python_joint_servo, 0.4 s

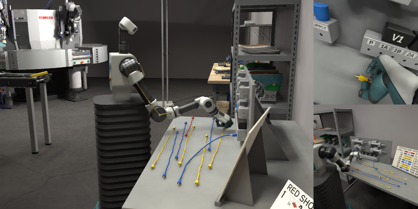R joints 25 7 83 5 -65 37, 609 -275 14, 19 32 -93, 86 -50 1, 12, tips 17 28 106, 17 67 108, 6 43 74, -10 40 66, -22 39 60. Torso joints 372. Base. Camera -256 -2205 651, 20 95 -22, 98 -21 -1
arm.servo_j([0.440, 0.131, 1.454, 0.082, -1.131, 0.643])
arm.gripper.move(0.012)
arm.move_thumb(0.017, 0.028, 0.106)
arm.move_index(0.017, 0.067, 0.108)
arm.move_middle(0.006, 0.043, 0.074)
arm.move_ring(-0.010, 0.040, 0.066)
arm.move_little(-0.022, 0.039, 0.060)
torso.move(0.372)
base.move(0.000, 0.000, 0.000)

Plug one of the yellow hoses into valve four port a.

arm.servo_j([0.430, 0.124, 1.402, 0.072, -1.069, 0.649])
arm.gripper.move(0.013)
arm.move_thumb(0.017, 0.027, 0.106)
arm.move_little(-0.021, 0.039, 0.059)
